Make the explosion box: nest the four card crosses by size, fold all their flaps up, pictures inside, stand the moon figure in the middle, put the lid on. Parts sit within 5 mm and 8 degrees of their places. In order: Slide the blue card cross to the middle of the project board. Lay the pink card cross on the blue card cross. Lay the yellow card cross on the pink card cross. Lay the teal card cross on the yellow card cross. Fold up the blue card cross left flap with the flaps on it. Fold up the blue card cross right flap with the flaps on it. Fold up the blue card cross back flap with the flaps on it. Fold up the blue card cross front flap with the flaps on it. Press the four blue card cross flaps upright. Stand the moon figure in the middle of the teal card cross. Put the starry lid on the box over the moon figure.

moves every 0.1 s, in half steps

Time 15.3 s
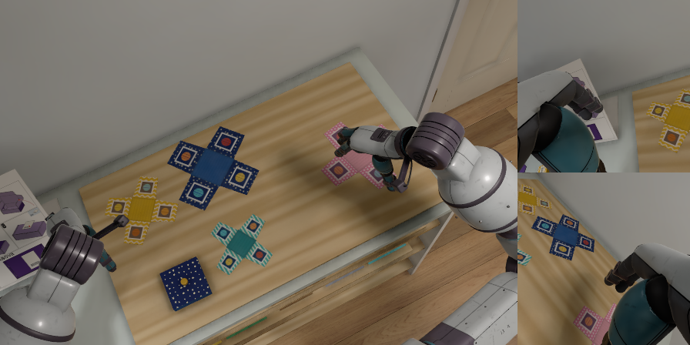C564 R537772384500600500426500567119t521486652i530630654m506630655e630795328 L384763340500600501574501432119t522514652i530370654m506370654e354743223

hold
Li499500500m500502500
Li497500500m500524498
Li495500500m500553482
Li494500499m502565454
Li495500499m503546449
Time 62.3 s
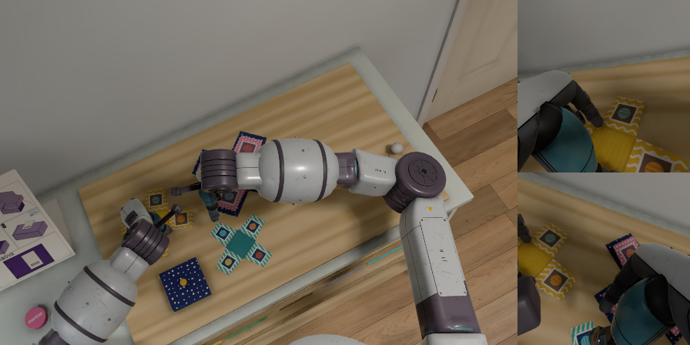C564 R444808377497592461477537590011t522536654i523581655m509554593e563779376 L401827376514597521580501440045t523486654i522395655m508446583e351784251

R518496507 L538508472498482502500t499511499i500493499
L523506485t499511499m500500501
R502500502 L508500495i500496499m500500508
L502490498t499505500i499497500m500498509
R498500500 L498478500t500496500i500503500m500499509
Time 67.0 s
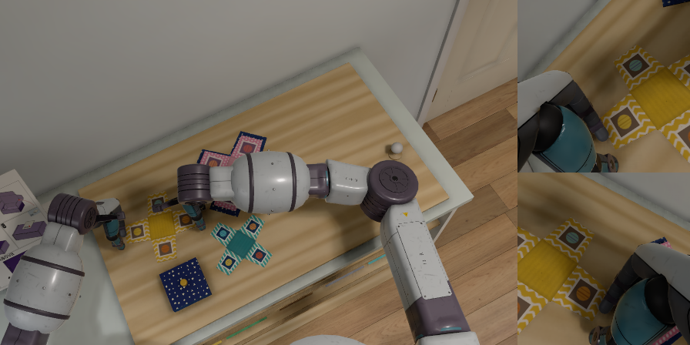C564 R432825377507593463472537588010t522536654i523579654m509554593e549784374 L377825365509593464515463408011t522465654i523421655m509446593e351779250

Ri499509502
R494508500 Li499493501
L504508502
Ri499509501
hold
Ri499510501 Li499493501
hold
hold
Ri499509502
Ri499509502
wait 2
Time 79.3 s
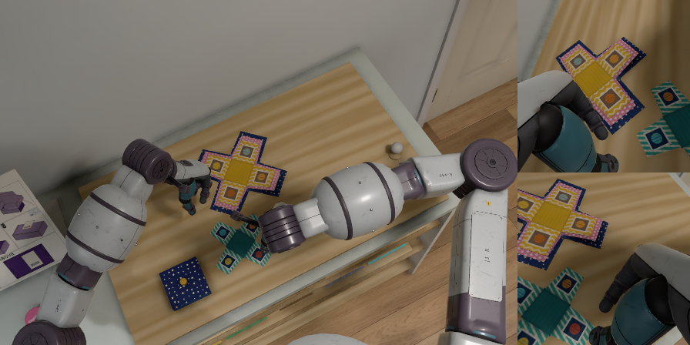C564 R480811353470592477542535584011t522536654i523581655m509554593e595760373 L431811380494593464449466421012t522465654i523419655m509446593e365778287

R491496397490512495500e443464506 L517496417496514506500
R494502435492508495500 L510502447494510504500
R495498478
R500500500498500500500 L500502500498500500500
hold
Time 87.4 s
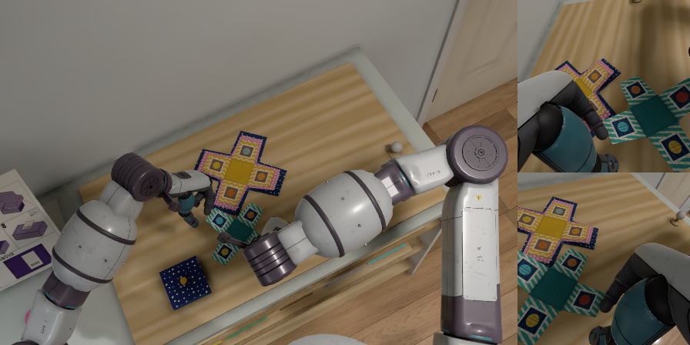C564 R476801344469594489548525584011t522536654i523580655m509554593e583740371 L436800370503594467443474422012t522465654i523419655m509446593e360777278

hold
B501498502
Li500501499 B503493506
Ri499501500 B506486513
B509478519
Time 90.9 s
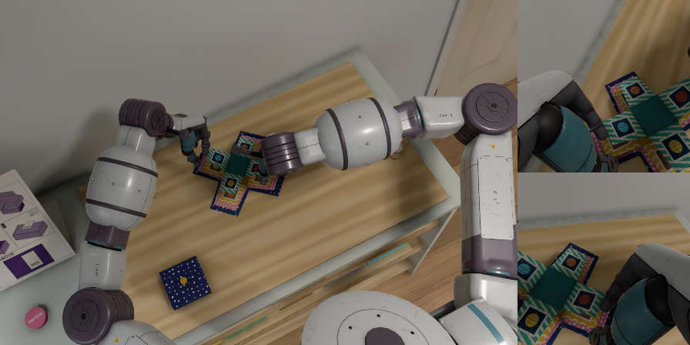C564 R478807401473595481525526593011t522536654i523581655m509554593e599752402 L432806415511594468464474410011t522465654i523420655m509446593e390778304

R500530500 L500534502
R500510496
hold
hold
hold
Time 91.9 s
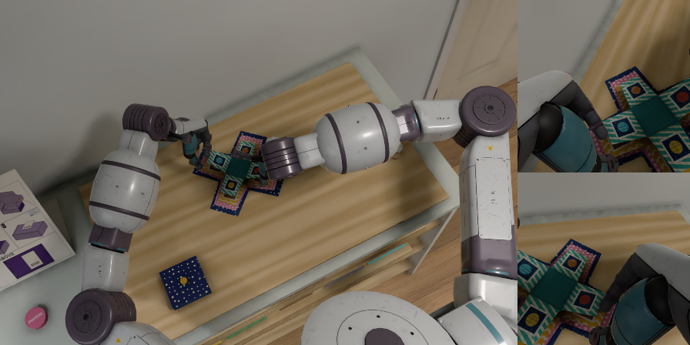C564 R477812402473595482526525593011t522536654i523581655m509554593e599755402 L432812416511594469464474410012t522465654i523419655m509446593e390780304

Ri500499500
hold
R498508500 L498508500
R498524500 L496522500
R496534500e496510502 L496532500
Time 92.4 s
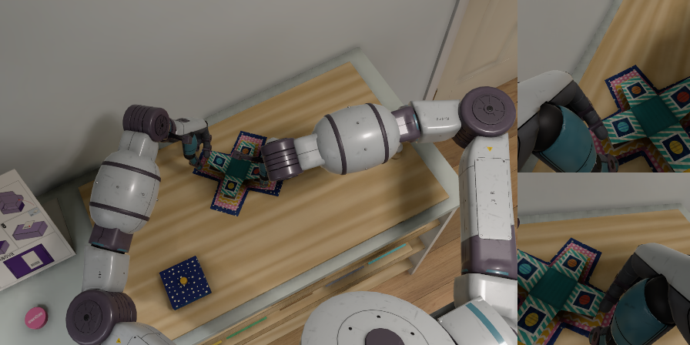C564 R477813401473595482526525593011t522536654i523580655m509554593e598756403 L432813416511594469464475410012t522465654i523419655m509446593e390781304

R498532502 L498532500i500501501
R500522500 L500524500
R502516500 L502516500
R502512500i500501500 L502512500
R502514498 L498514500
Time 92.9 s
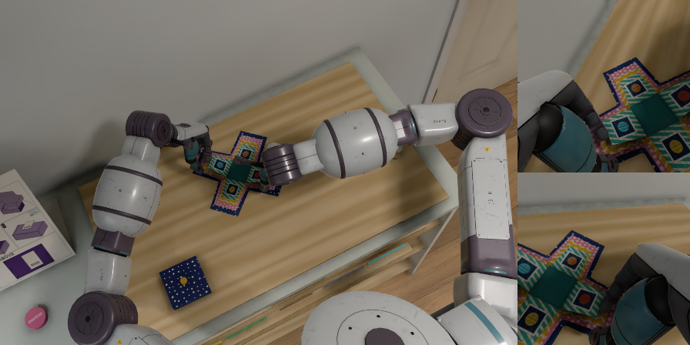C564 R477820402473595482526525593011t522536654i523580655m509554593e598758403 L431820416511594469464475410011t522465654i523420656m509446593e390784303

R502518498 L498518500i500500499
R504520498 L498520502e498502498
R506514498 L496516502
R510506497 L490506503i499499500
R512490495 L486490505i500499500
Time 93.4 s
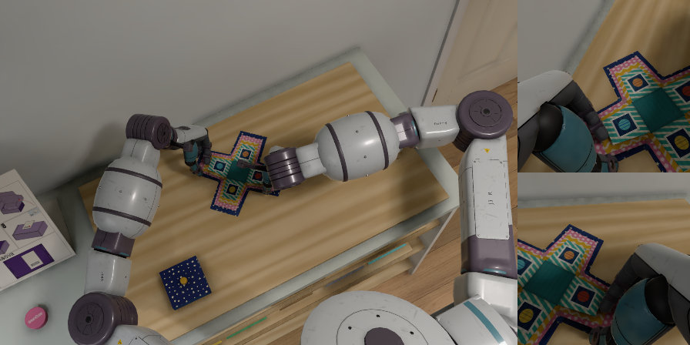C564 R479824401473595482526525593011t522536654i523581655m509554593e600760403 L430824417511594469464474410011t522465654i523420655m509446593e390785303

R512472495e516484497 L488470503
R510456497e510470495 L492456503
R506448498 L494448502
R502454500 L498454502
R502478500498500500500 L500478500
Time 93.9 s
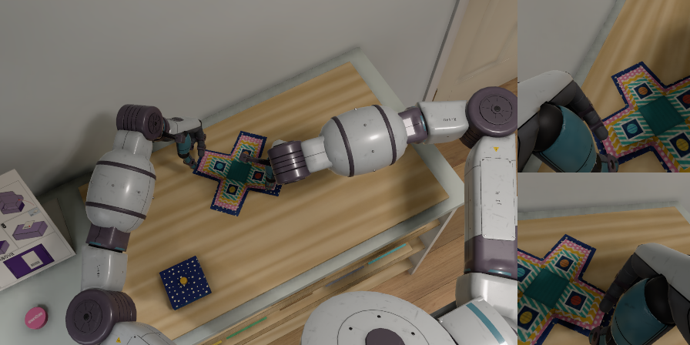C564 R481813400473595482525525593011t522536654i523581655m509554593e602755402 L428813418511594469464475410011t522465654i523420655m509446593e390780304

hold
hold
L498500500
hold
hold
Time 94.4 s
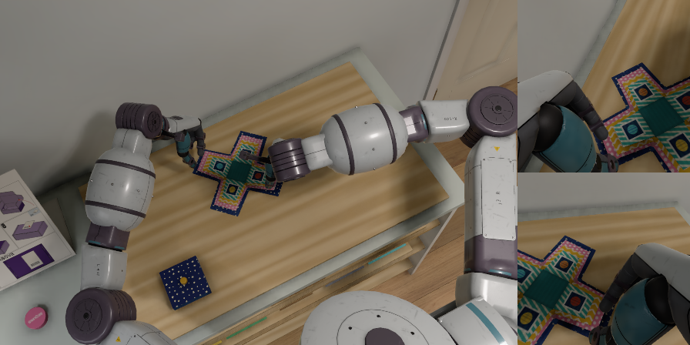C564 R481813400472594482525526593011t522536654i523581655m509554593e602755402 L428812418511594469464474410011t522465654i523420655m509446593e390779304

R502500498 L500498498
hold
hold
L500500500
hold
L502502500500498498500t500497499
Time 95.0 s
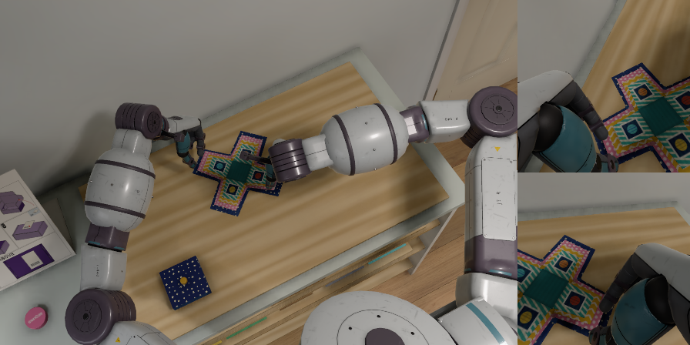C564 R481813400472594482525526593011t522536654i523581655m509554593e603755402 L428812417511594469464475410011t522465654i523420655m509446593e390779304

R510508499496500498500 L522508499505496488500t500494499i500504500
R522518497490498495500 L544514497510492475500t500495500
R528522496488498495500 L558520496512490467500
R530522494488498497500 L561520494512490463500t500499500
R531522492486498497500 L561522492510490463500t500492498i501508498m500500497e487558461
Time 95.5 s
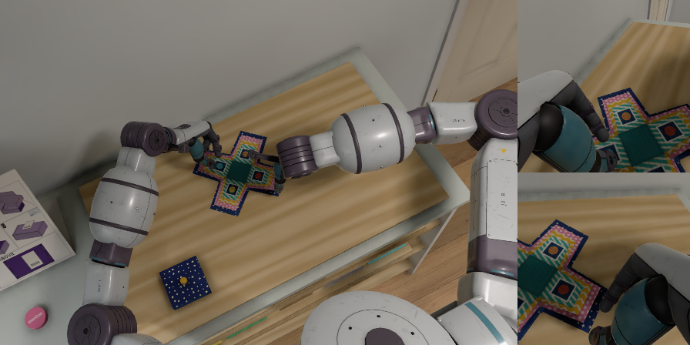C564 R488817399475593473525533591011t522536654i523581655m509554593e607758401 L441816417536591479467491406003t522459653i524424655m509446593e388790298

R529522492486498495500e522506495 L559524490510492465500t499499500i500502500m500500499
R516524497490500493500e504502500 L545532489508494474500t500497499i500502499e494548472
R502524502497500492500 L529540492t500503501i500496501m500500502e499540484
R498528502 L514546495i500498501m500500501
R496520506 L504528500t500503501
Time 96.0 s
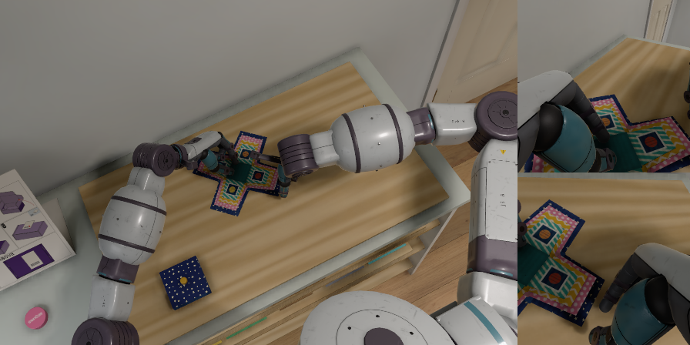C564 R490823398480593468526537589011t522536654i523581655m509554593e608759401 L450824416549586484470500405002t522457653i524425655m509446593e387801292

R500522502 L502524498
R500516498 L502520498i500501500
R500510500 L500518500
R500510500498500500500 Lt498502500
Lt497502500
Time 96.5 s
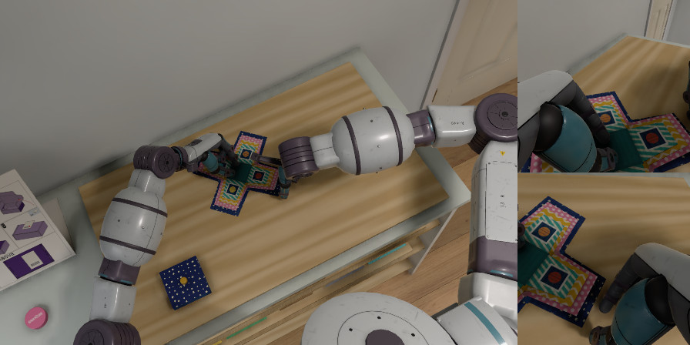C564 R491825398480593468526537589010t522536654i524579654m509554593e608761402 L450826415549586485470500405001t524457653i524426655m509446593e387802292

Lt496503500
R498508500i499503501
R492504501 L502516500t495502501i499499500
R486502503i499504501 L502514500t495502501
R486502505i499504501
R488502505i499504501 Lt495503500
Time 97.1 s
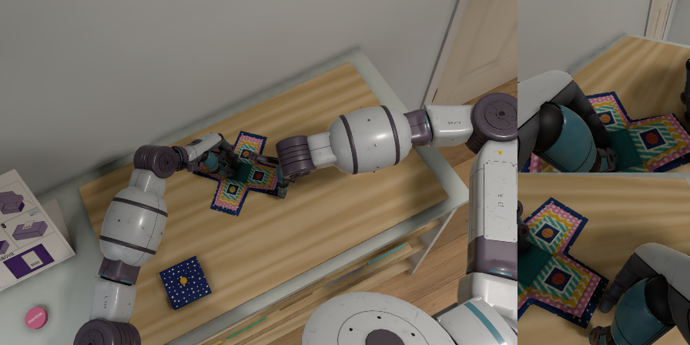C564 R489825399480592468526537589011t522536654i523580655m509554593e607761402 L450826415549586484470500405001t523457653i524425655m509446593e387802292

R492502505 Lt494504500
R494504504i499504501 Lt494504501
R496504504 Lt494504501
Lt494504501
Lt493504501
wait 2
R496500502 Lt493505500
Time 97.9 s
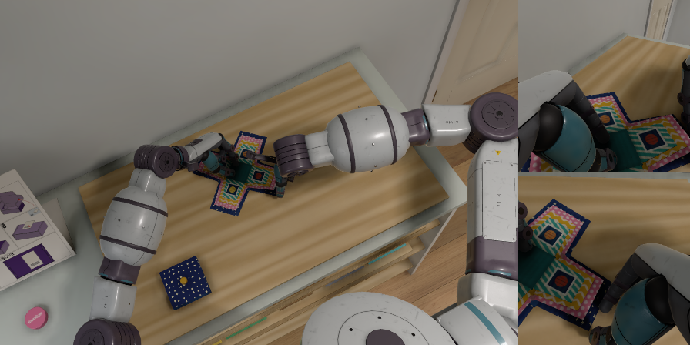C564 R488825399480592467526537589011t522536654i523580655m509554593e606761402 L451826415549586484470500405002t522457654i524425655m509446593e387802292

R496496502
R496488504i499504500
R496480506
R492472505i500501500
R488468505i500499500
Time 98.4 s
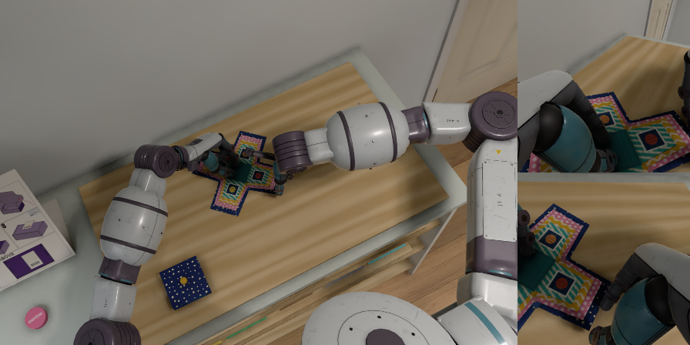C564 R487822399480592467527537589013t522536654i523584655m509554593e605760402 L451826416549586484470500405002t522458653i524425655m509446593e387802292

R484464507502500504500e496480500 Lt493505501
R479464509503500510500i500498500e504482496 Le498502498
R477466509507498518500
R471464512508498525500i500497499
R473480508506500524500
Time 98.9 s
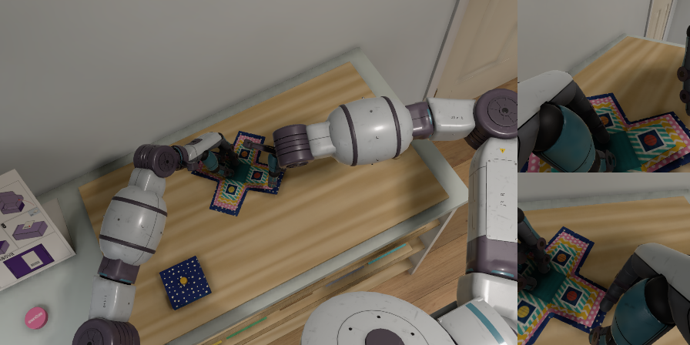C564 R482812401471591471522536591012t522536654i523582655m509554593e606757401 L450825416549586484470500405003t520459654i524425655m509446593e387801292

R469478510508500527500 Lt495504500
R467488512508500527500 Lt496505500
R467494514508500529500
R465504514508500527500
R465512512508500525500t500502499e506524500 Lt496504501
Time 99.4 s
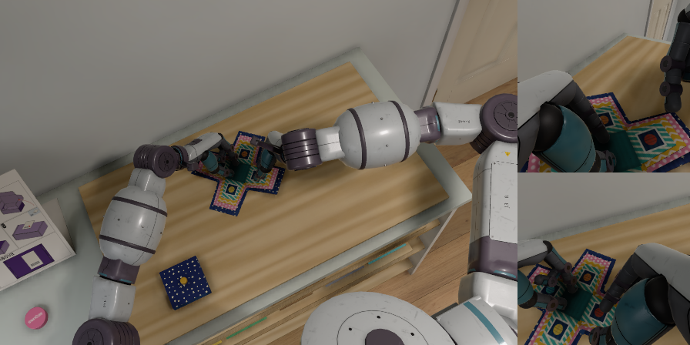C564 R473808404450584478514533593011t522536654i523581655m509554593e610762401 L450825416549586484470500405003t520459653i524425655m509446593e387801292

R469520510511504519500t500506500i501496501e500520502
R477524509515506515500i500496500e496520502 Lt497503501
R482526507517508511500i501495500e492522503
R482530507517508511500t500504499i501494499e486522503
R477532509513506515500t499500500i500499500
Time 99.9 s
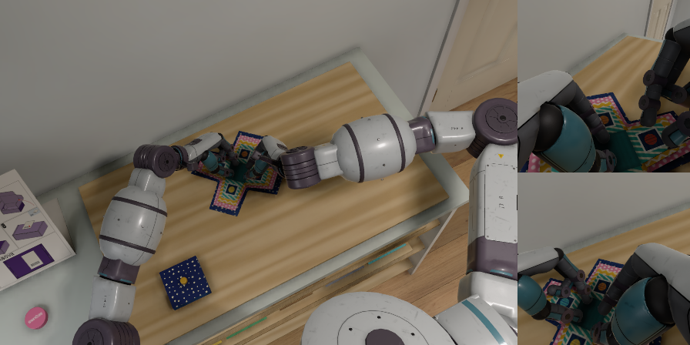C564 R466814407439579491515522596002t522542653i524575655m509554593e608767402 L450825415549586484470500405003t521459653i524425655m509446593e387801292

R475528510511504521500i499500500
R475528508505502516500i500501500
R477524509501500508500
R484514507
Lt497503501
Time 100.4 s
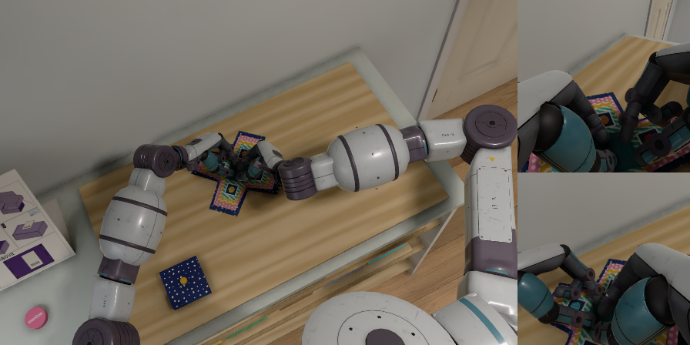C564 R460819409431572496514519597002t521541654i524575655m509554593e606775402 L450825416549586484470500405003t521459653i524425655m509446593e387801292

hold
hold
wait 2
R500504504
Lt497504500
R498504504
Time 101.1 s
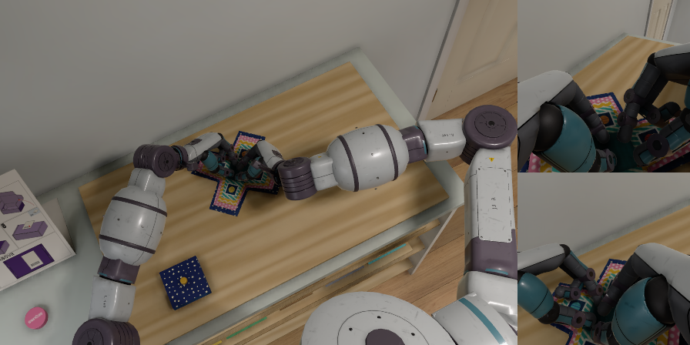C564 R460820409431572496514519597003t521541654i524575655m509554593e606775402 L450825416549586484470500405003t521459654i524425655m509446593e387801292

hold
hold
hold
R514488497498500496500 Lt497503501
R526476494497500490500e516468499
R537468492495500482500e512454499
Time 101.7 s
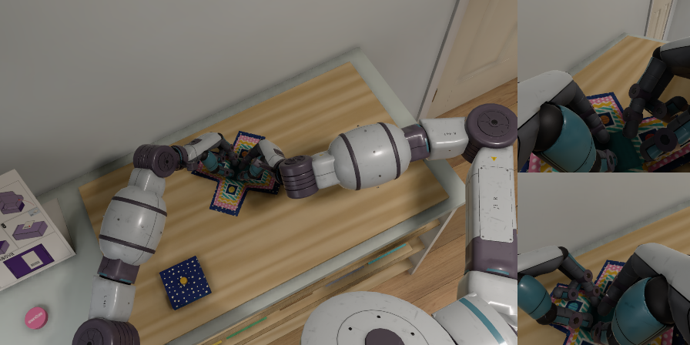C564 R463817408433574495515520597003t521541654i524575655m509554593e608772402 L450826416549586484470500405003t522459653i524425655m509446593e387801292

R541470489492500473500t500498500i499502501e504448498
R549476485486498473500t500495499i499505500e516456495
R555486482479494477500t500494500i499505500e529468492
R561492480477492478500e533478490 Lt496503500
R557492480477492478500i500502500e533478490
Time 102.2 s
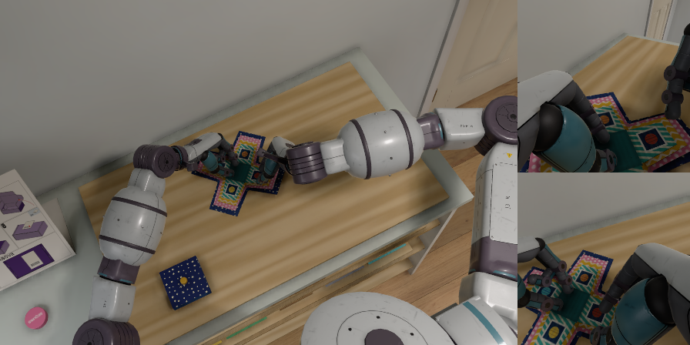C564 R477812403450585482516529594011t521536653i523580655m509554593e613762401 L450826416549586484470500405003t522459653i524425655m509446593e387802292

R545500485481494477500
R533510492487498477500
R526522494492500475500 Lt497502501
R522520493492500475500
R522534493492500471500
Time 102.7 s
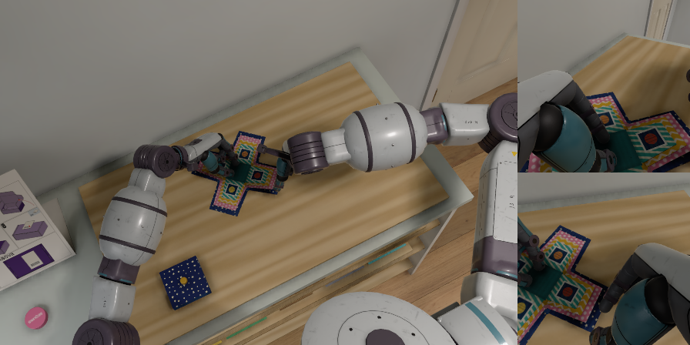C564 R486814399466590472521536591012t521535654i523580655m509554593e613759400 L450826415549586484470500405003t521458653i524425655m509446593e387801292

R522544495492500471500
R512534497493500482500
R504514500
hold
hold
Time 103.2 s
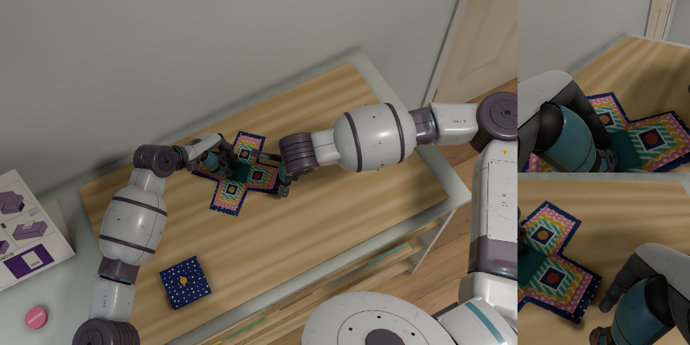C564 R491821398480592467526537589012t521535654i523580655m509554593e609760401 L450826416549586484470500405003t522458653i524425655m509446593e387801292

R494516506500498498500
R489530509500496498500e490506503
R491530507
R498518504
R500508502
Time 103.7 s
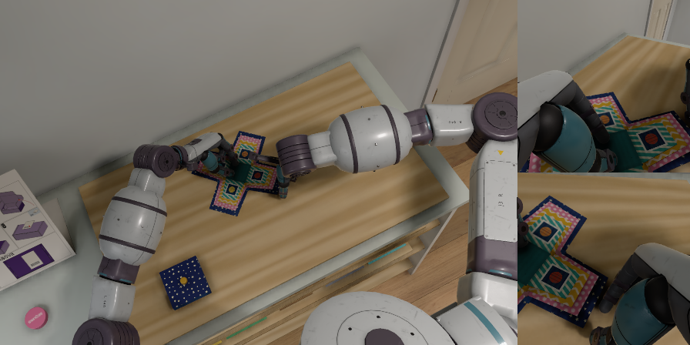C564 R490825399481593467525537590011t521535654i524579654m509554593e607761402 L450826416549586484470500405003t522459653i524425655m509446593e387801292

hold
Ri499503501 Lt496503500
hold
Ri499504501
R494506502
R490504503
R488504505i499505501
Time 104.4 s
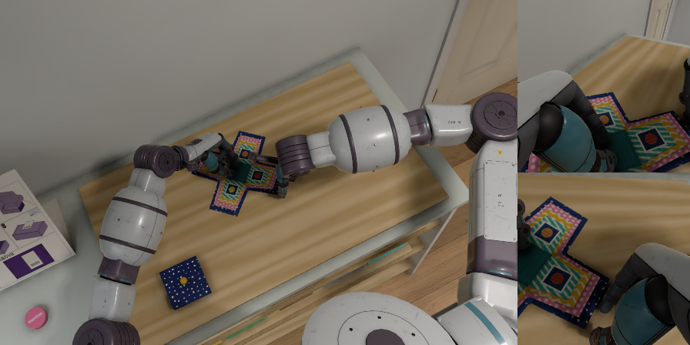C564 R489825399481593467525537590011t521535654i523579655m509554593e607761402 L450826415549586484470500405003t521459653i524425655m509446593e387801292

R490504505
R492504503i499505501
R494506504i499505501
Ri499505501
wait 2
R496502504i499506501
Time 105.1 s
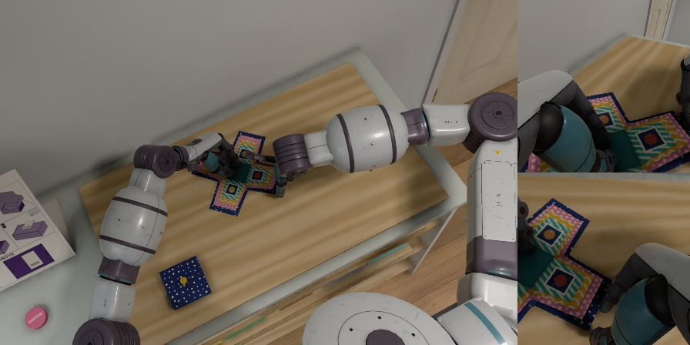C564 R488825399481593467525537589012t521535654i523580655m509554593e605761402 L450826415549586484470500405003t521459653i524425655m509446593e387801292

R494494504
R490482505
R486470507 Lt497503501
R482462507502500506500
R477462509503500512500i500500499e504486498
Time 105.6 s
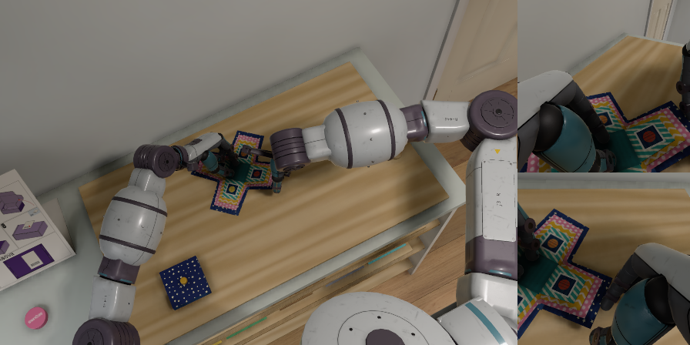C564 R485818400479592468525537590014t521535654i522585656m509554593e604759402 L450825416549586484470500405002t521458653i524425655m509446593e387801292

R475462510505498518500i500499500e510490497
R471464512507498522500i500498500e516496495
R469468512508498525500 Le504506496
R469474510508500527500i500498500 Lt497504501
R467488510506500528500
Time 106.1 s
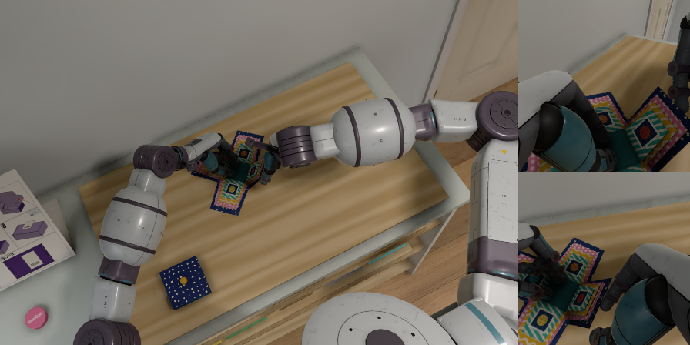C564 R477809403461588474517535592013t521535654i523583656m509554593e607759401 L450826415549586484470500405002t521458653i524425655m509446593e387802292

R463490514508500529500i500497499e520512497
R465502514508500527500e514518499
R465508512508500525500t500503500i500496500
R471522508511504519500t500506500i500495500 Lt497504501
R475522510515506515500t500506500i500495500 Lt497505501
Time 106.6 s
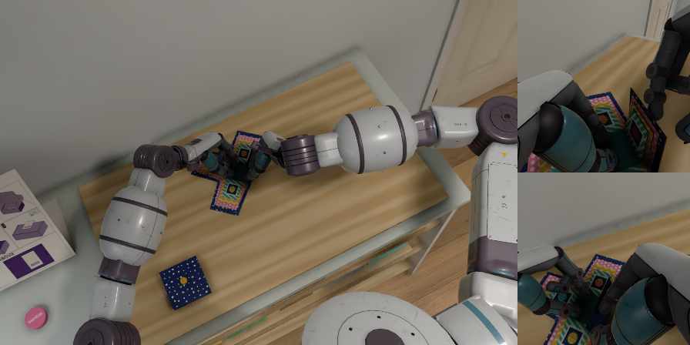C564 R468811406443580483512529595006t521539654i523577655m509554593e610764402 L450826416549586484470500405002t521458654i524425655m509446593e387802292

R480528507517508511500t501505499i501496499
R482530507517508511500t501510497i501491497m500500497
R478530507513506517500t500501500i500500501m500500501
R475530508509502521500i499503502m500500501e500532500
R475528508505500514500t499496501i499506502 Lt497505500
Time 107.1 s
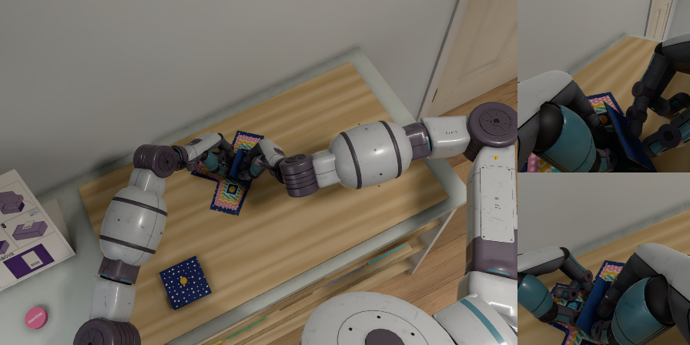C564 R462817408432573495513519597000t521543653i524573655m509554593e608771402 L450826416549586484470500405002t522458653i524425655m509446593e387802292

R477524509
R484516507500500502500t500499500
Ri499503501
Ri499505501 Lt498501500i500503499
Lt499496499i501506498m500500497
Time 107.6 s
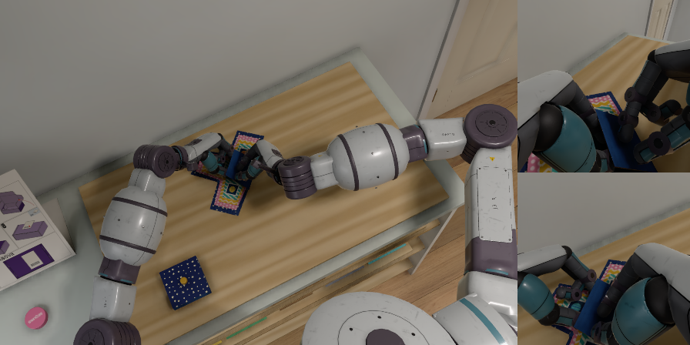C564 R460819409431572495513519597001t521542653i524573655m509554593e606774402 L450826416549586484470500405003t522458653i524425655m509446593e387802292

Ri499506501 Lt500491498i502510497m500501496
Lt500489497i502512496m500500496
Lt499489497i502512497m500500496
Ri499506501 Lt498493498i501508498m500500496
Ri499507502 Lt498497499i501505499m500500496
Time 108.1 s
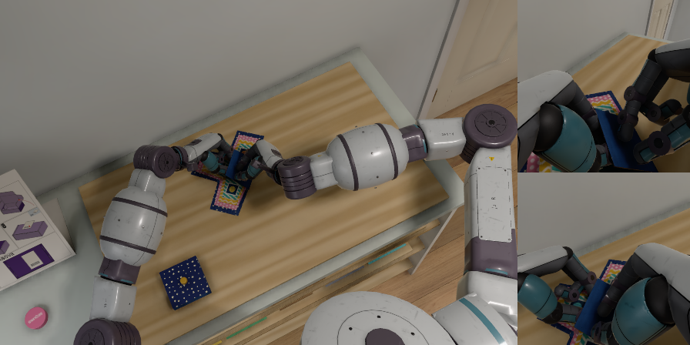C564 R460819409431572495513519597001t521542653i524573654m509554593e606774402 L450826416550585484470500405000t524450650i525433653m509446586e387802292

Li501504499m500500496
Lt498500501i500501500m500500496
Ri499507502 Lt498503501i500499500m500500496
Lt497505502i499497501m500499497
Ri499508502 Li499496501m500499500
Lt497506502m500500503
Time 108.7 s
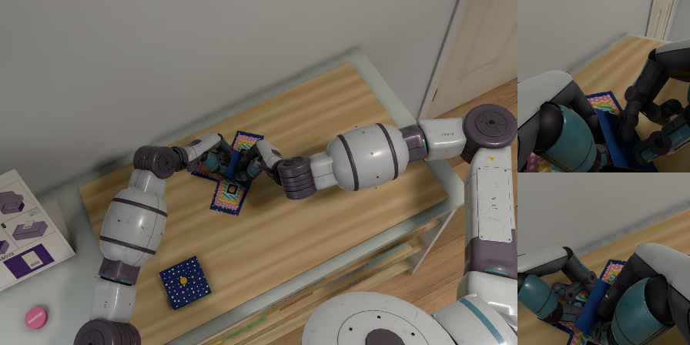C564 R460819409431572495513519597001t521542653i524573655m509554593e606774402 L450826416550585485470500405000t524450651i525432653m509445580e387802292

Lt497507502i499496501m500501505
Li499496501m500501505
Ri499508501 Lt497507502m500500505
Ri499509501 Lm500500504
Lm500500503
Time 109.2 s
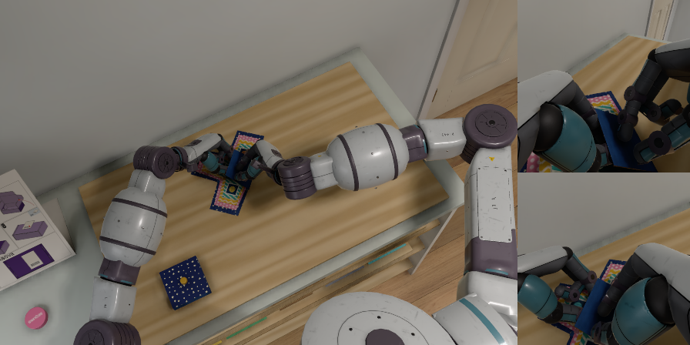C564 R460819409431572495513519597002t521542653i524574654m509554593e606774402 L450826415550585485470500405000t524450651i525430653m509446588e387802292

Lm500500502
hold
Lm500500501
Lt497508502i499496502m500500501
Ri498509502
Lm500500501
Ri498509503
hold
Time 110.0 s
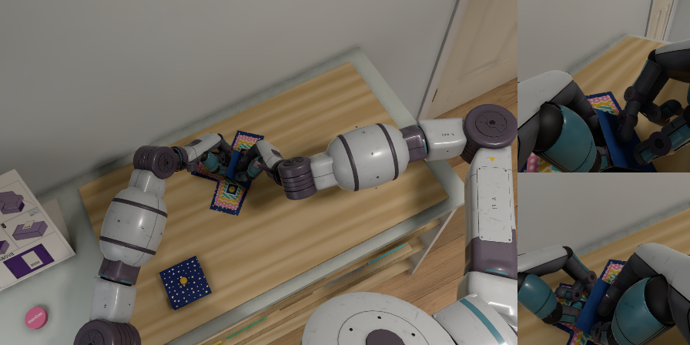C564 R460819409431572495513518597002t521542653i524574655m509554593e606774402 L450826415550585485470500405000t524454652i524429654m509446591e387802292

hold
hold
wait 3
R508496501498500496500
R520482497497500490500i498510501
R530474494493500482500i499507500
